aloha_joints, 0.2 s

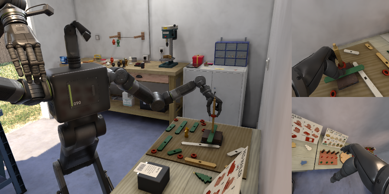R joints 123 45 -66 86 -95 111 -141, 438 -262 603, 0 0 -100, 100 0 0, 96, tips 15 -12 123, 21 106 124, 4 106 125, -13 107 122, -28 104 102. L joints 6 47 53 75 57 -87 -7, 346 671 178, 22 -38 -90, -86 -50 0, 15, tips 15 -25 124, 15 -65 125, 7 -45 63, -10 -43 56, -22 -42 51. Torso joints 356. Base. Camera 1117 -381 739, -77 55 -33, 60 80 -4
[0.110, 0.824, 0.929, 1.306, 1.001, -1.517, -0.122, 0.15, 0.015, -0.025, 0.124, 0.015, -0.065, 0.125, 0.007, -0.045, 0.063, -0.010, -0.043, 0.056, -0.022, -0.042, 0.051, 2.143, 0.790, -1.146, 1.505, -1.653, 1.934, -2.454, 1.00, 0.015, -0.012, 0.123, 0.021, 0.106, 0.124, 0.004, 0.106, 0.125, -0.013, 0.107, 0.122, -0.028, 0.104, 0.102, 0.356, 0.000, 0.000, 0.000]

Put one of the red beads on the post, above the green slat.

[0.091, 0.759, 0.919, 1.241, 0.987, -1.423, -0.212, 0.00, 0.016, -0.038, 0.121, 0.017, -0.053, 0.121, 0.007, -0.045, 0.063, -0.010, -0.043, 0.056, -0.022, -0.042, 0.051, 2.143, 0.790, -1.146, 1.504, -1.654, 1.934, -2.454, 1.00, 0.015, -0.012, 0.123, 0.021, 0.106, 0.124, 0.004, 0.106, 0.125, -0.013, 0.107, 0.122, -0.028, 0.104, 0.102, 0.356, 0.000, 0.000, 0.000]
